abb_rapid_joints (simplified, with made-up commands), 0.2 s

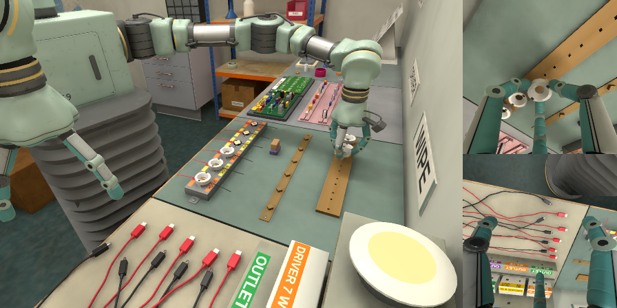R joints 100 34 -79 112 -121 128 125, 433 -132 224, 0 0 -100, 0 100 0, 142, tips 0 -82 147, 71 41 147, -71 41 147. L joints 90 48 -99 55 -115 98 -107, 588 473 52, 0 0 -100, 12 -99 0, 34, tips 0 25 146, 22 -13 146, -22 -13 146. Torso joints 309. Base. Camera 837 -156 470, -62 55 -56, 69 72 -6
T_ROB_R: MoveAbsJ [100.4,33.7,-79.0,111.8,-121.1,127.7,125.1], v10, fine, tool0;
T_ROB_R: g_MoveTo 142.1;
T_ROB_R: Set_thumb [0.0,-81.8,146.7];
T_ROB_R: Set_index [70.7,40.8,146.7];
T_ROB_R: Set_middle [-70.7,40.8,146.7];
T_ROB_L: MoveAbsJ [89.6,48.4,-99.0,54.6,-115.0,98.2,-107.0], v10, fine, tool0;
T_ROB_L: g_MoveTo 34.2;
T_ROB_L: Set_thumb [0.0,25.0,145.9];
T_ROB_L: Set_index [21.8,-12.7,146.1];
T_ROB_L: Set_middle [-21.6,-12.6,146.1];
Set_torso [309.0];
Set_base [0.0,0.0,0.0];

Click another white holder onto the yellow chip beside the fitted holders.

T_ROB_L: MoveAbsJ [92.5,53.3,-99.5,66.6,-116.7,100.4,-100.9], v300, fine, tool0;
T_ROB_L: g_MoveTo 18.8;
T_ROB_L: Set_thumb [0.0,4.4,136.4];
T_ROB_L: Set_index [-4.7,2.5,130.5];
T_ROB_L: Set_middle [4.6,2.5,130.5];
Set_base [0.0,0.1,0.0];
